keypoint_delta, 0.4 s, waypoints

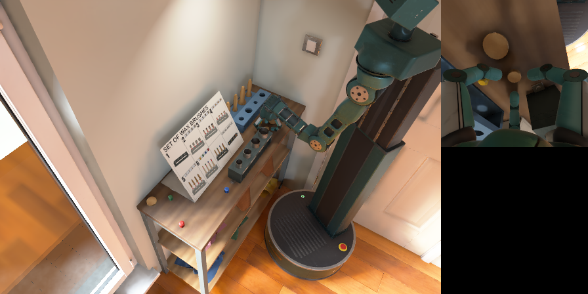R 247 1217 1147, 0 100 0, -6 0 -100, 48, tips 0 -32 137, 28 16 136, -28 16 136. Base. Camera 1233, 1 77 64, 100 -1 0

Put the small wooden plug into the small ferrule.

R500518500499499505499500496t500500500i500500500m500500500
